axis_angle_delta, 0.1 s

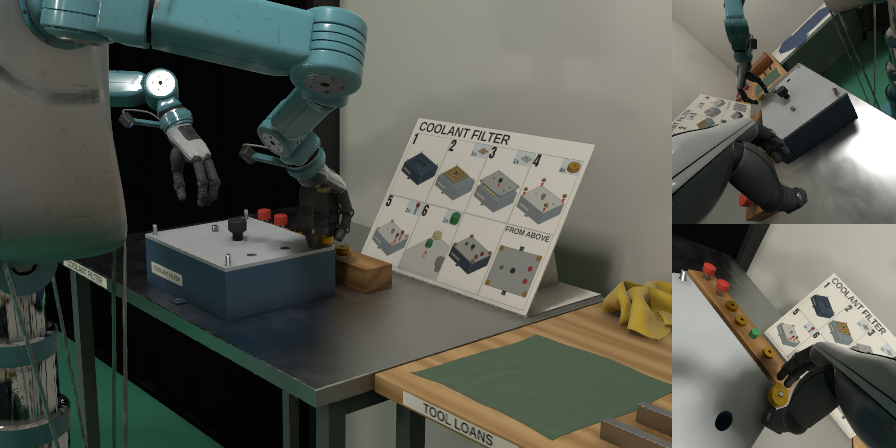R 493 -117 108, 0 0 -100, 98 20 0, 44, tips 16 17 125, 23 76 125, 6 76 126. L 439 228 123, 0 0 -100, -16 99 0, 50, tips 15 -14 124, 22 -79 125, 4 -79 125. Base. Camera -445 -1349 511, 60 76 -24, 79 -62 0

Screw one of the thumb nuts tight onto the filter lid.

right position: 0.0 0.0 0.0; rotation: 0.01 0.01 1.00 15.5; gripper: 4.4; thumb: 0.0 0.0 0.0; index: 0.0 0.0 0.0; middle: 0.0 0.0 0.0
left position: 0.0 0.0 0.0; gripper: 5.0; thumb: 0.0 0.0 0.0; index: 0.0 0.0 0.0; middle: 0.0 -0.1 0.0
